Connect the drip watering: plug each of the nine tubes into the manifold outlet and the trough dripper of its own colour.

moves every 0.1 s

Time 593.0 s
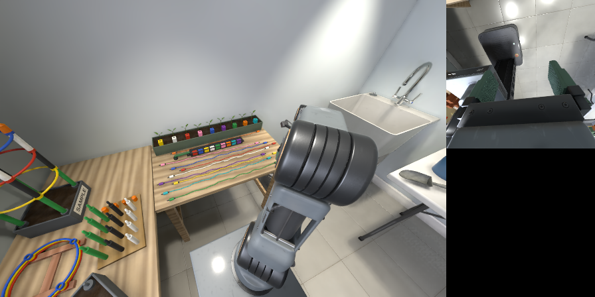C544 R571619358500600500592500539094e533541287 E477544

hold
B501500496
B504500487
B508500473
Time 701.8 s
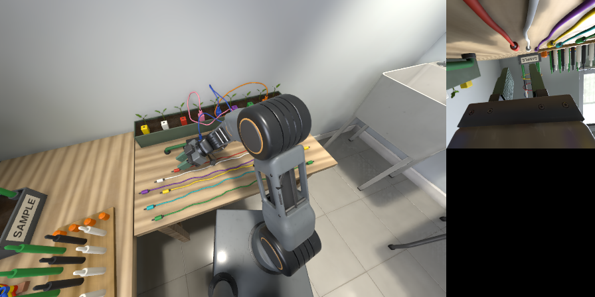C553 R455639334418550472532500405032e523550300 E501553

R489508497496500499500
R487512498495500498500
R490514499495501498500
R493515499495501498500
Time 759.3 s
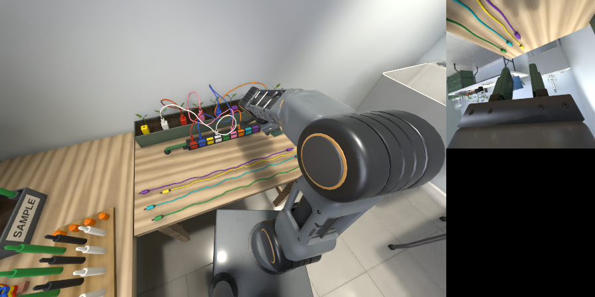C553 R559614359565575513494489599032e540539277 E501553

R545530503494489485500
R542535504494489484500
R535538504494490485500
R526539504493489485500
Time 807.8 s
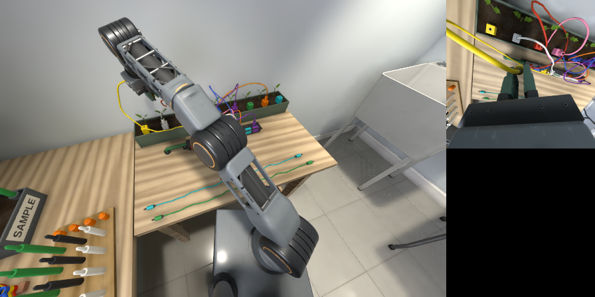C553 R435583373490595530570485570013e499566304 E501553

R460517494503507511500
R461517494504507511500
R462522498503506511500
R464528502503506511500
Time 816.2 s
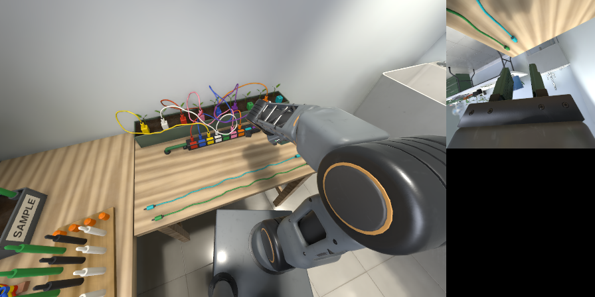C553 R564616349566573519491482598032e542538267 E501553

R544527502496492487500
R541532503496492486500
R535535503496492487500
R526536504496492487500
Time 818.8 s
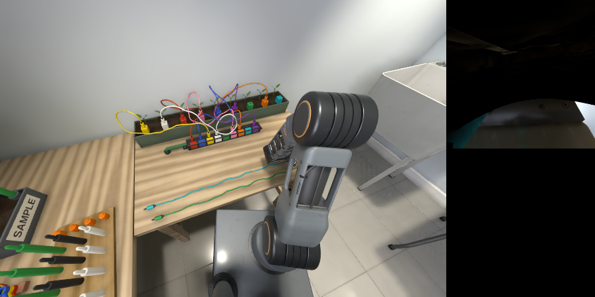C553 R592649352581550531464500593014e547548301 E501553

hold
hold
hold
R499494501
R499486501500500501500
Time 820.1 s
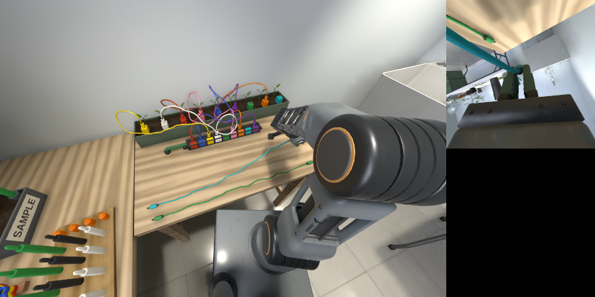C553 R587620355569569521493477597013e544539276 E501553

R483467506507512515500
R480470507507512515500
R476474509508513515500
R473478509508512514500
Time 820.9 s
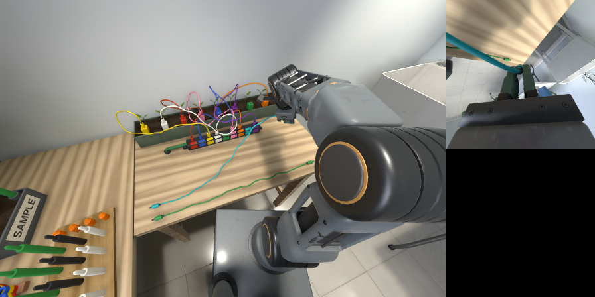C553 R565602362543588518539464585013e543538271 E501553

R468496511507512514500
R468497511508512514500
R468498511508512515500
R469500512507511515500
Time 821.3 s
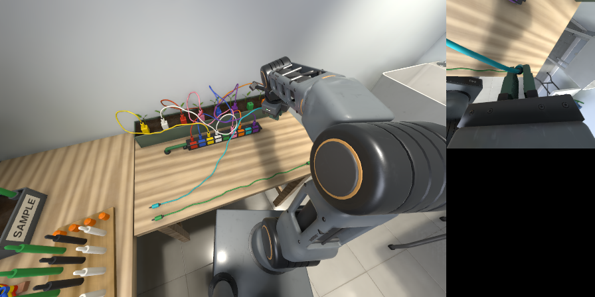C553 R552601367528593522560465572013e542538273 E501553

R471503514507511514500
R471505515508512514500
R473508516508512514500
R476513518507512515500
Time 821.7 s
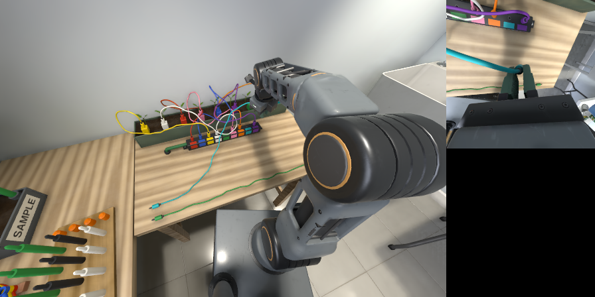C553 R541603373515595528575471559013e542539276 E501553

R482519519507511514500
R488523520508512514500
R494526519508512514500
R498530519508512515500
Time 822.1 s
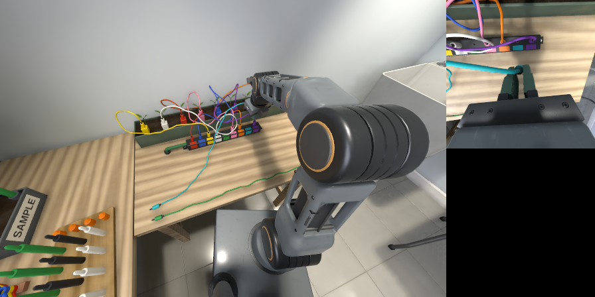C553 R535614382500593537590484540013e541540282 E501553

R499532517508512514500
R500532514507511513500
R499530511506509511500
R500527509505507509500
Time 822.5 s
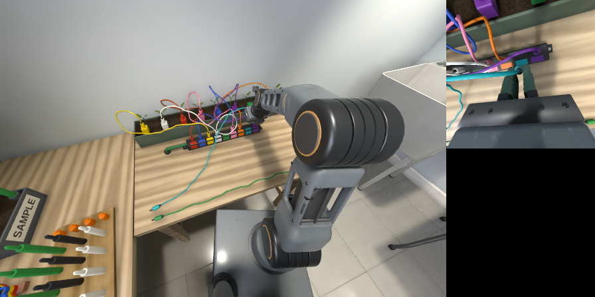C553 R535627387490588547597498525013e542542289 E501553

R499522506503504505500
R500517504
R500509502
R500503501
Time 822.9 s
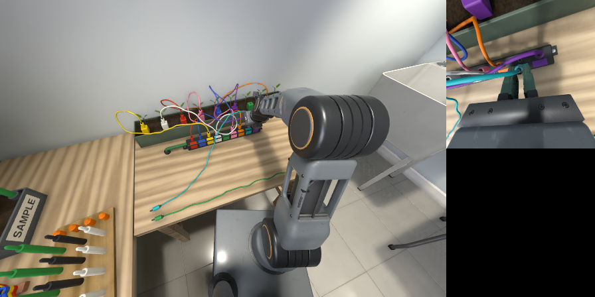C553 R535633389489587549597500522013e542544293 E501553

hold
hold
hold
R498506505
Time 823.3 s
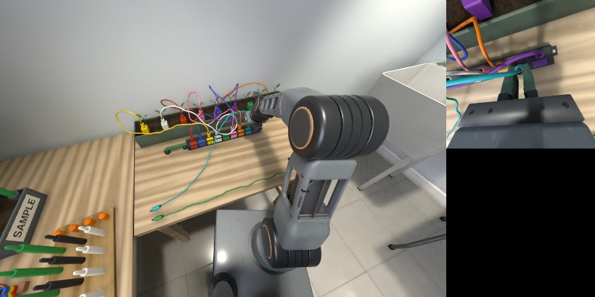C553 R535633389489587549597500522013e542544293 E501553

R496511509501500500500
R496513509
R498509505
R499506503
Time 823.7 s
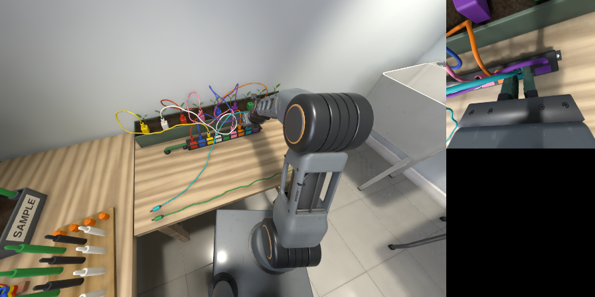C553 R534637392489586549597500522013e542546298 E501553

R500504502
R500506501
R500507499
R500506499
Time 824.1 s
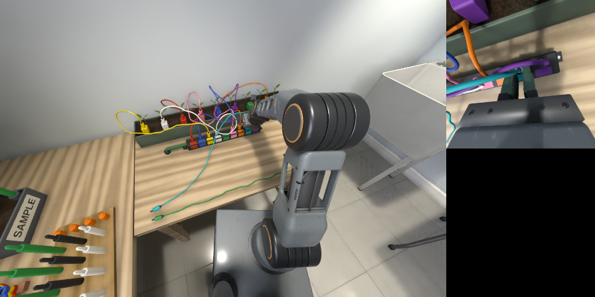C553 R534639393489586550597500522012e542546299 E501553

hold
hold
R500509499497500499500
R500513498496500499500
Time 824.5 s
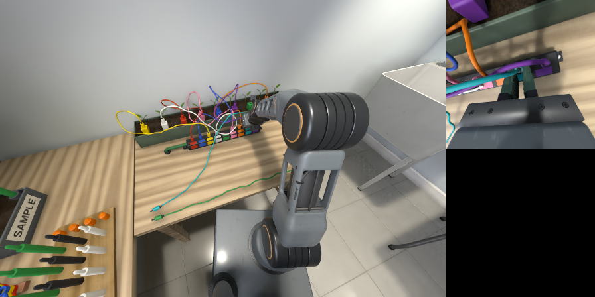C553 R533639393489586549597499522013e542547299 E501553

R501516498496500499500
R501517498
R501521498495500499500
R501524498
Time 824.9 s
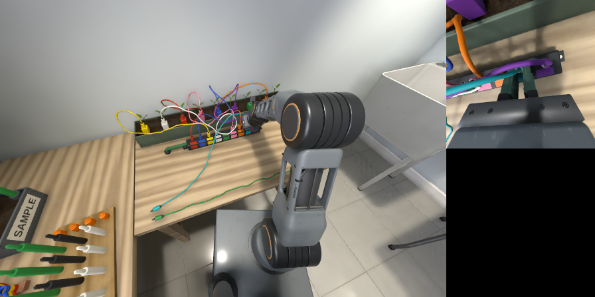C552 R533641393489586549597499523013e542547301 E501553

R501522498
hold
R501522498494500499500
R501521498
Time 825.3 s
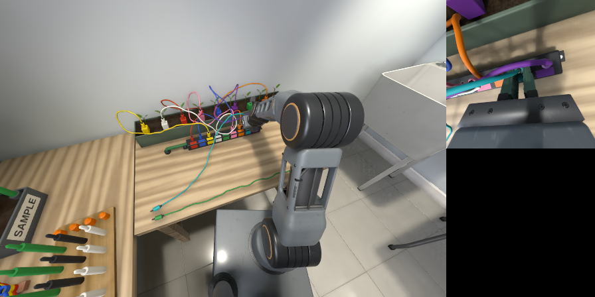C552 R533641393489586550597499523013e542548302 E501553

R501516498496500499500
R501509498497500499500
R501504498498500499500
R501499499499500500500
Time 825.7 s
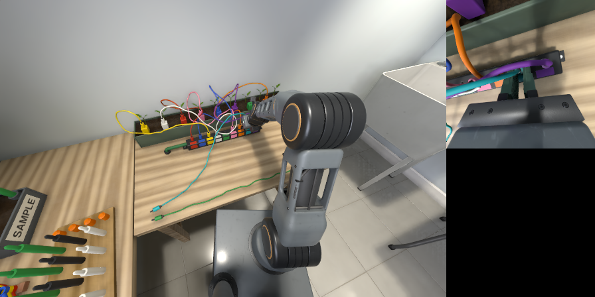C553 R534641392489586549597499523013e542547300 E501553

R500498499500500500500
hold
hold
R501498499500500500519
hold
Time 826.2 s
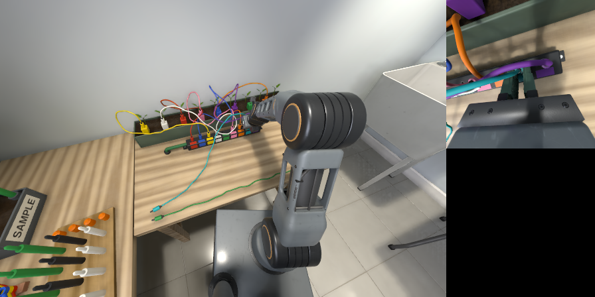C553 R534641392489586549597500523013e542547300 E501553

hold
hold
hold
hold
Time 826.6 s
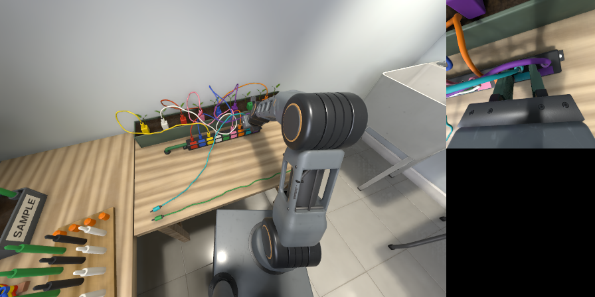C553 R534641392489586549597499523032e542547300 E501553

R500499499
R501492493
R503483485
R505474477497502501500
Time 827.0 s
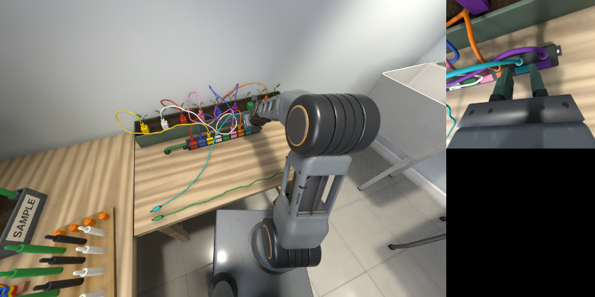C553 R534636388489586549597500522032e542545296 E501553

R506468471494504502500
R506463466490506504500
R505461462487508505500
R499463458485509506500
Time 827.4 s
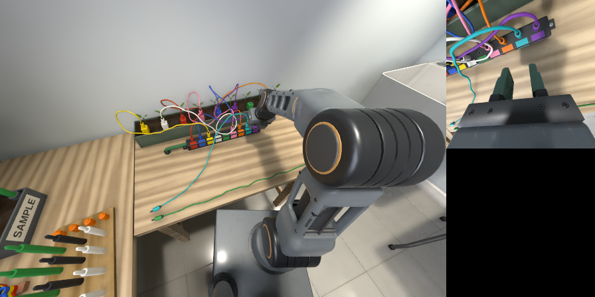C553 R536621374488592537599508512032e543540280 E501553

R490469456484509506500
R478478457484509506500
R468485458484510506500
R461491459484510507500
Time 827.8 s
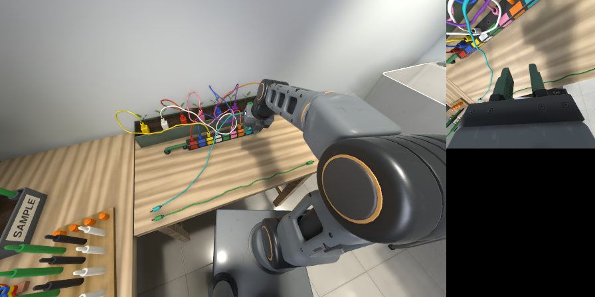C553 R526612356484597519598518496032e543538267 E501553

R459495460484509507500
R458498462484509507500
R457499464484509506500
R455500465483509507500
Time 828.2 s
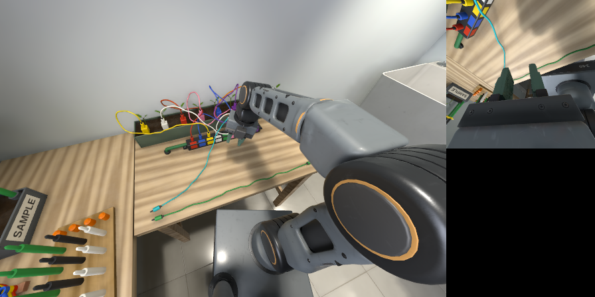C553 R511611343477597503595523481032e543538263 E501553

R454501466483509507500
R454502466484509507500
R454503467484509507500
R455504467484510507500
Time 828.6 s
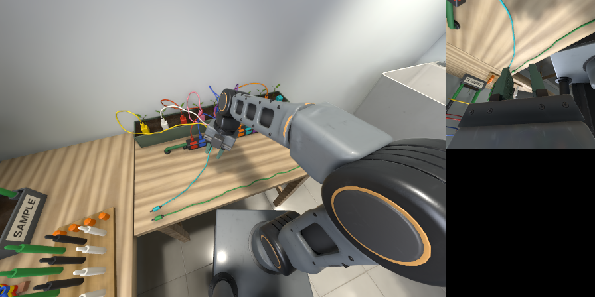C553 R490612327466593483589525461032e543538263 E501553

R455505468484510507500
R454507468484510507500
R455508469484509507500
R456511469484509507500
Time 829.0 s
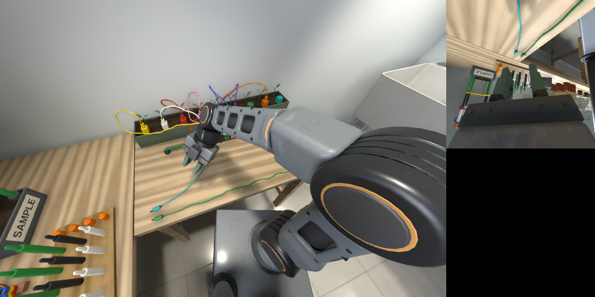C553 R472615314455584469580523444032e540538266 E501553

R457513470484509507500
R457516471484510507500
R458520472484510507500
R461525473484510507500
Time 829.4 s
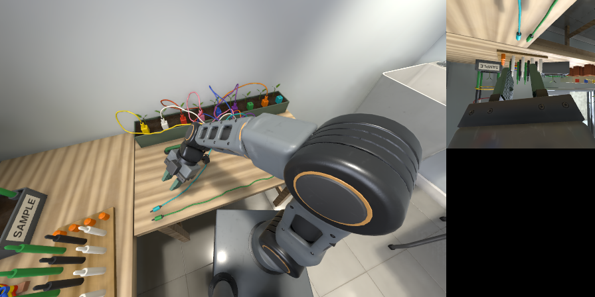C553 R455622302443571459570515430032e534539272 E501553

R463529476485510507500
R470532482485510506500
R478532487485509506500
R486529493486508506500
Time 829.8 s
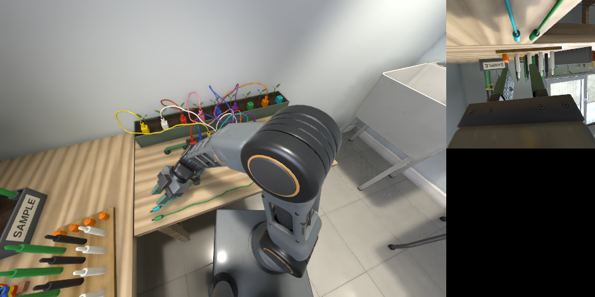C553 R444634295432556454559505419032e522542280 E501553

R491524496489507505500
R495515499493505503500
hold
hold
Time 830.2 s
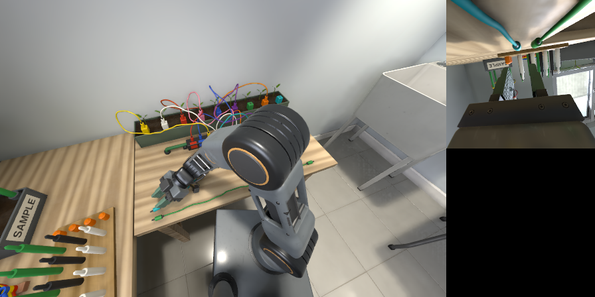C553 R442639295427550453554500416032e516546286 E501553

hold
R496504496500501500491
R491509493
R489513493500501500500
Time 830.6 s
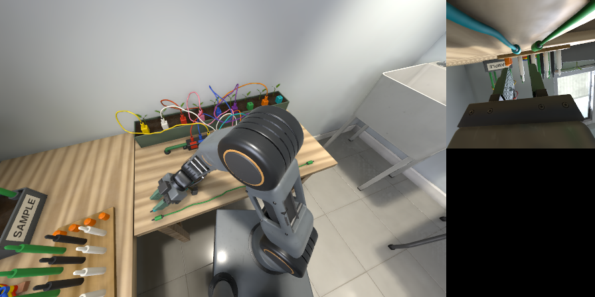C553 R439642293427550454553500415032e515547286 E501553

R491515494500502500500
R494515496
R496515497500502500500
R498512499
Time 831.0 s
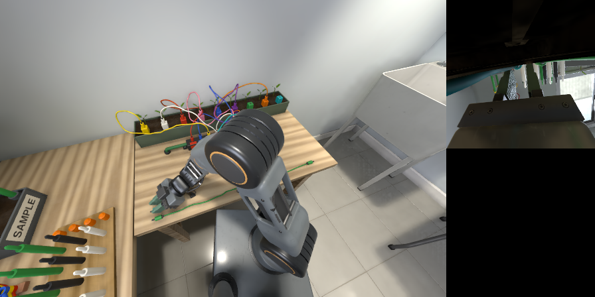C553 R437648291426550456551500414023e509550288 E501553

R500509500
R500505500
R500502500
hold
R500502500501500500477
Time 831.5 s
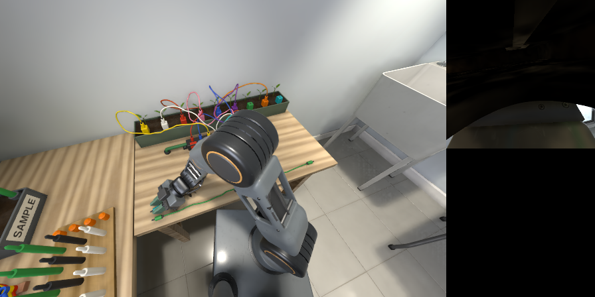C553 R437650291425550456551500414023e508551289 E501553

hold
hold
hold
hold
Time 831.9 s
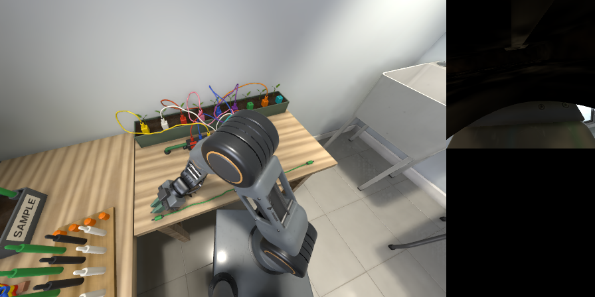C553 R437650291425550456551500414013e508551289 E501553

hold
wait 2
R502492505
R506481508
R512469512
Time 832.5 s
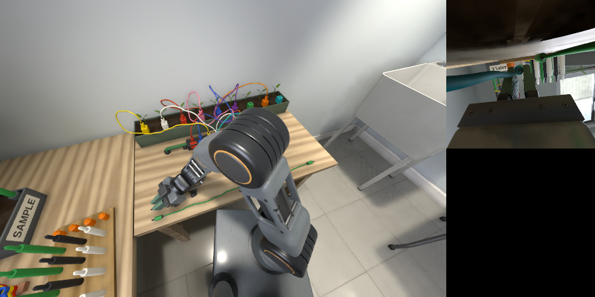C553 R439644293425550456551501414013e511549288 E501553

R516463515
R519460520503498498500
R521458522507495496500
R523459525510494494500
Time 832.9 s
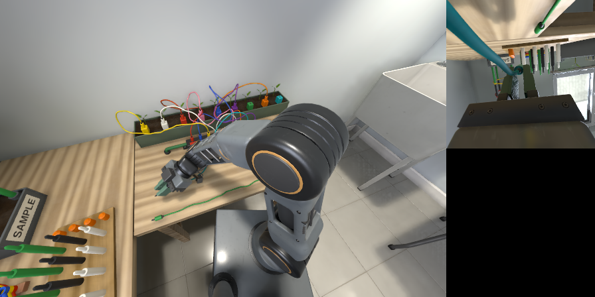C553 R446630300428554456553503416013e524542281 E501553

R525461527510494494500
R527464529509494495500
R528466530510494495500
R530469531510494495500
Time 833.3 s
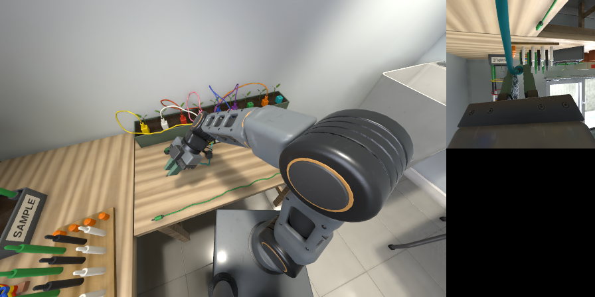C553 R458613314437566460562512422013e534539275 E501553

R531471532510494494500
R532474534509495494500
R532476534510495495500
R533478534510494495500
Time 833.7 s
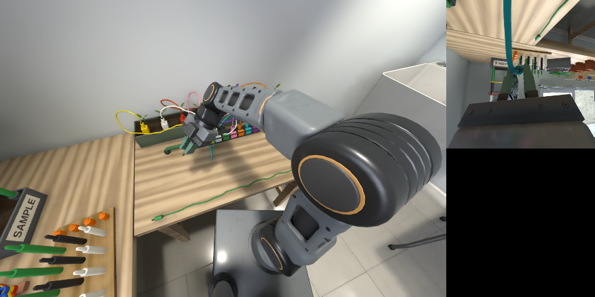C553 R472602327445576465568517429013e537539273 E501553

R533480535510494495500
R534482536509494494500
R534484536509494494500
R535485536510494495500
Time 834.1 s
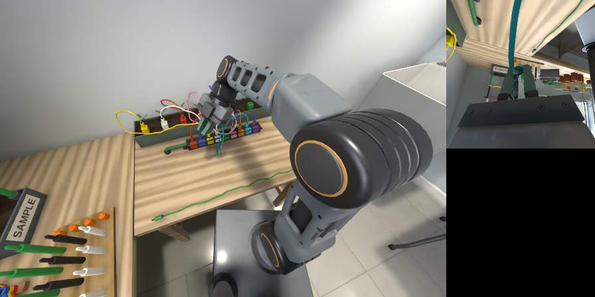C553 R484595340453583471574520436013e538539277 E501553

R535486536510494495500
R535488536510494495500
R535489537510494494500
R535491537510494495500
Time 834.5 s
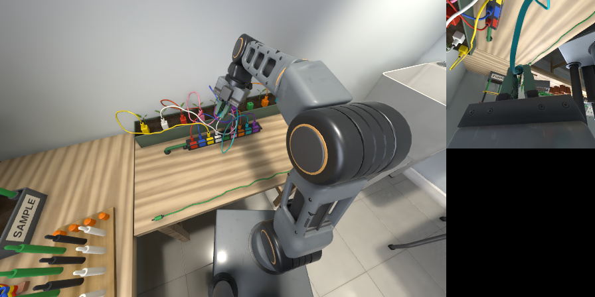C553 R501589357462590480581523446013e538540283 E501553

R535492536510494495500
R536493537510494495500
R536493536509494494500
R536494537510494494500
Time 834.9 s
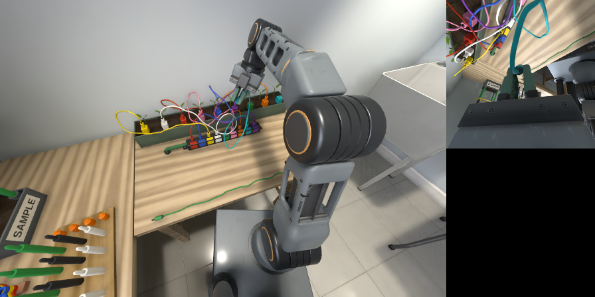C553 R516586372470595490587523457013e540543291 E501553

R535495536510495495500
R536495536510495495500
R536496536510494495500
R536496537510494495500
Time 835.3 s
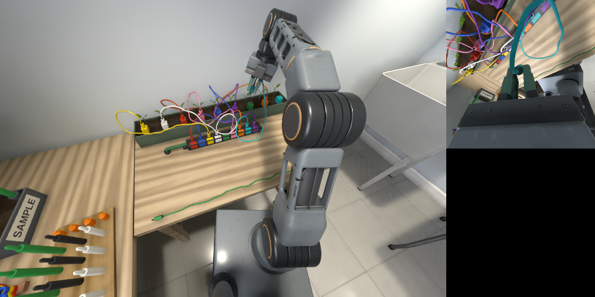C553 R531584387477597501592522467013e542548301 E501553

R535497536510495495500
R535497536510495495500
R536497536510494494500
R537498537510494494500
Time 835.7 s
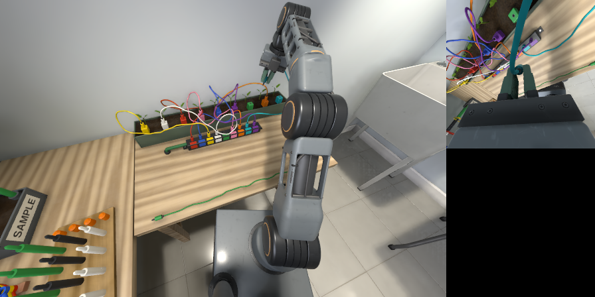C553 R544582400483598512595519476013e547555312 E501553

R536500535510494495500
R535503529510495495500
R535507524510495495500
R533509520510495495500
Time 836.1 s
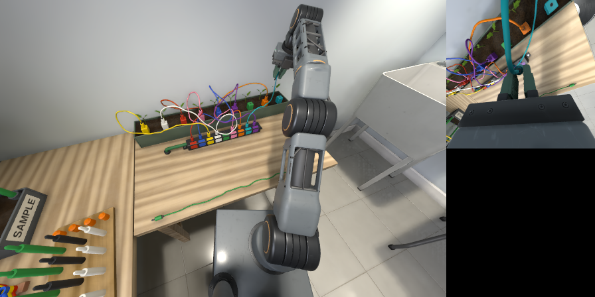C553 R561584413490596526598514487013e553565321 E501553

R532511519510494495500
R533513519510494495500
R533515520510495495500
R530519522510495495500
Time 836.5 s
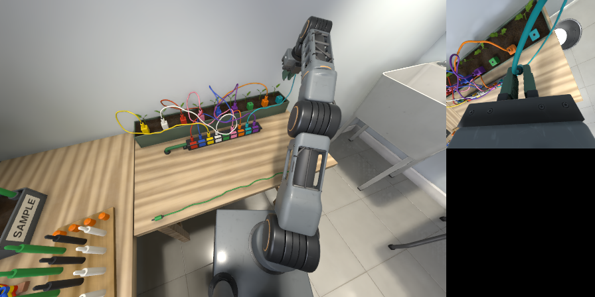C553 R575590421494592538600508497013e558568323 E501553

R526524524510495495500
R520530527510495495500
R513533527509495495500
R506536518506497496500
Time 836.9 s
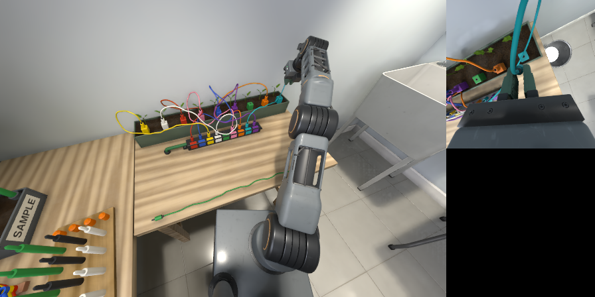C553 R582603431497587549600501505013e561574326 E501553

R502538507
R500533499
R499526498
R499515499
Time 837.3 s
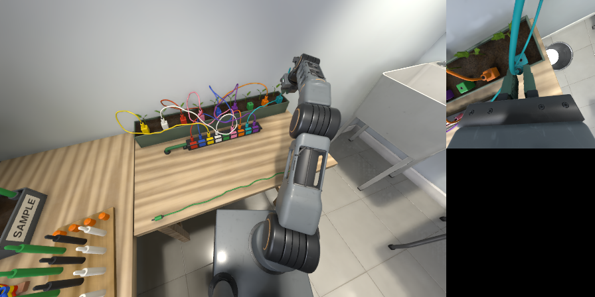C553 R583615432498586550600500505013e561572325 E501553

hold
hold
hold
R500508505500499502500
R500515510
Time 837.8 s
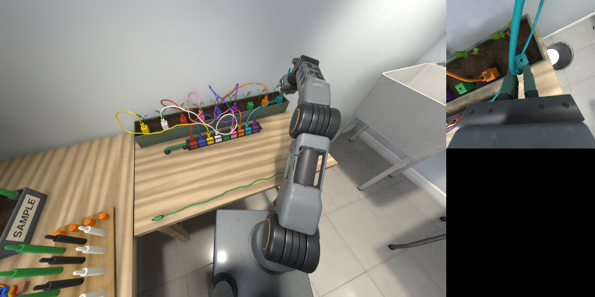C553 R583616432497586550600501505013e561573326 E501553

R500517510500500502500
R499511505
R500507502
R500505502
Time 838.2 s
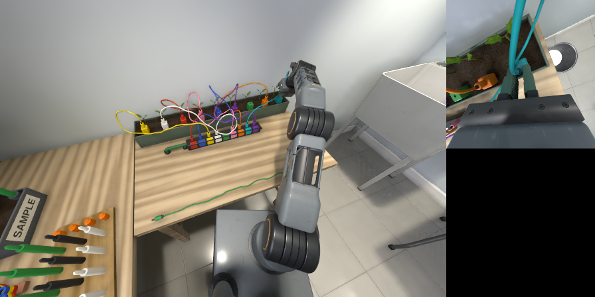C553 R582622435495586550600503505013e562577328 E501553

R500505501
R500506500
R500506500
hold
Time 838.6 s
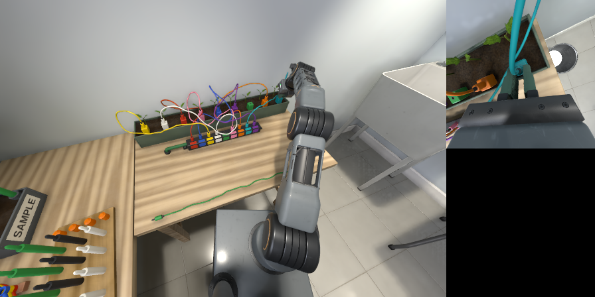C553 R583623435495586551600502505013e562577328 E501553

hold
R500511499497500500500
R500516499495500500500
R500521499495500500500
R500524498495500500500
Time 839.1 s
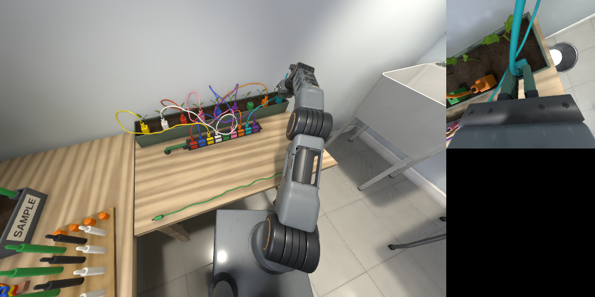C553 R583624436495586550600502505013e562579329 E501553

R500529498494500500500
R500533498492500500500
R499534498491500500500
R499532499
